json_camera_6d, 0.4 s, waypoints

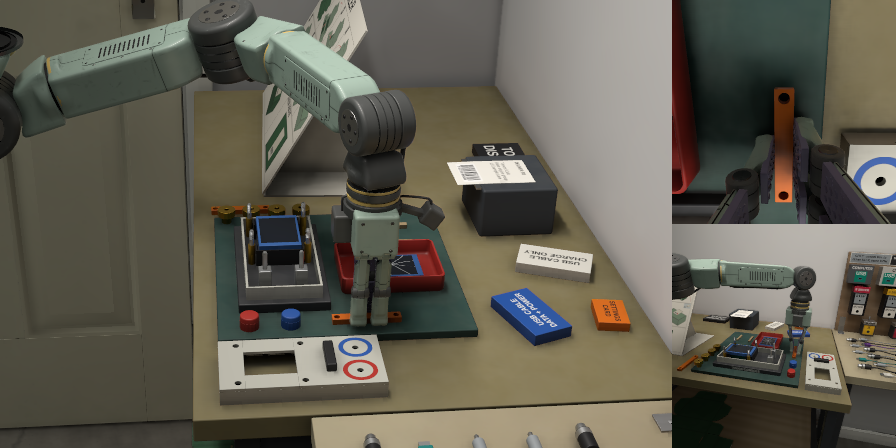R 39 103 1380, -3 88 47, 11 47 -88, 12. Camera 767, 2 -88 -47
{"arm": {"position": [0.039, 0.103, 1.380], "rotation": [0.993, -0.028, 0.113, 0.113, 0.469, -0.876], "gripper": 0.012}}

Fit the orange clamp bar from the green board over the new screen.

{"arm": {"position": [0.032, 0.038, 1.356], "rotation": [0.993, -0.028, 0.113, 0.113, 0.468, -0.876], "gripper": 0.000}}
